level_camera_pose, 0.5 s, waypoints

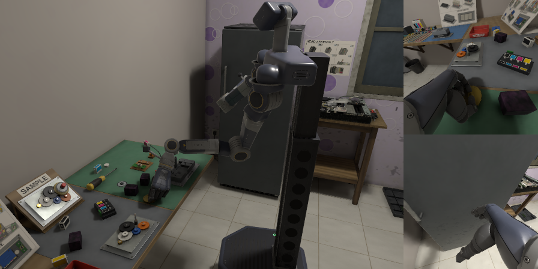R 321 598 2013, -33 85 42, 79 0 61, 96, tips 15 -12 123, 21 106 124, 4 106 125, -13 107 122, -28 104 102. L -215 728 985, -43 90 -5, -13 0 99, 2, tips 18 -34 106, 19 -58 108, 7 -44 67, -10 -41 60, -22 -41 54. Base. Camera 733, 0 40 92, 100 -1 0
R580649753467585542579500561096t500500500i500500500m500500500r500500500l500500500 L446682496457590495487500599002t500500500i500500500m500500500r500500500l500500500 B500500500

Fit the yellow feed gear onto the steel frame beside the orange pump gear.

R580649753467584542579500561096 L446663494457590495488500599000t500499500i501503499m500500501l501500500
